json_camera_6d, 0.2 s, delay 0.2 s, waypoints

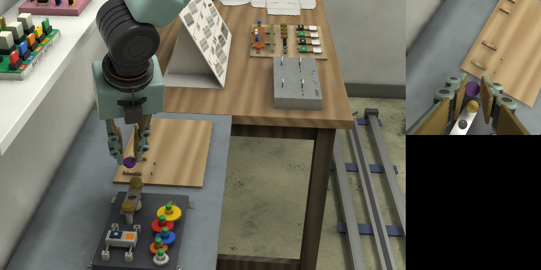R -157 35 1163, -10 60 79, 96 -14 23, 25. Base. Camera 759, 0 -85 -53
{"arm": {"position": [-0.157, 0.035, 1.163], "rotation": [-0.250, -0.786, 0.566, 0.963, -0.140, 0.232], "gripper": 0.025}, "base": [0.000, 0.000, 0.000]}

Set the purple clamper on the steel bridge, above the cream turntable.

{"arm": {"position": [-0.147, 0.069, 1.111], "rotation": [-0.166, -0.794, 0.584, 0.984, -0.097, 0.147], "gripper": 0.000}, "base": [0.000, 0.000, 0.000]}
